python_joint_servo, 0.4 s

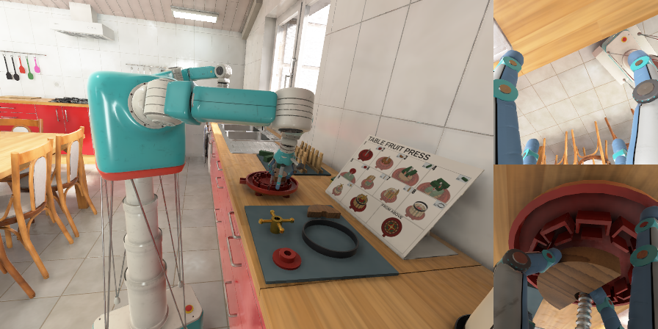R joints 77 62 -85 98 95 -55 -86, 504 -231 81, 14 28 -95, -71 70 10, 45, tips 0 -29 123, 83 0 119, 0 30 123, -85 0 118. L joints 91 62 -69 100 -76 97 -31, 457 233 264, 0 0 -100, 0 -100 0, 126, tips 0 73 123, 73 0 123, 0 -73 123, -73 0 123. Torso joints 533. Base. Camera -113 -889 416, 53 78 -32, 84 -54 8
right.servo_j([1.345, 1.087, -1.492, 1.707, 1.663, -0.963, -1.493])
right.gripper.move(0.045)
right.move_thumb(0.000, -0.029, 0.123)
right.move_index(0.083, 0.000, 0.119)
right.move_middle(0.000, 0.030, 0.123)
right.move_ring(-0.085, 0.000, 0.118)
left.servo_j([1.590, 1.076, -1.199, 1.741, -1.327, 1.690, -0.546])
left.gripper.move(0.126)
left.move_thumb(0.000, 0.073, 0.123)
left.move_index(0.073, 0.000, 0.123)
left.move_middle(0.000, -0.073, 0.123)
left.move_ring(-0.073, 0.000, 0.123)
torso.move(0.533)
base.move(0.000, 0.000, 0.000)

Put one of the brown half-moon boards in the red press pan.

right.servo_j([1.328, 1.075, -1.497, 1.696, 1.649, -0.948, -1.493])
right.gripper.move(0.030)
right.move_thumb(0.000, -0.010, 0.115)
right.move_index(0.086, 0.000, 0.117)
right.move_middle(0.000, 0.003, 0.111)
base.move(0.000, 0.000, 0.001)
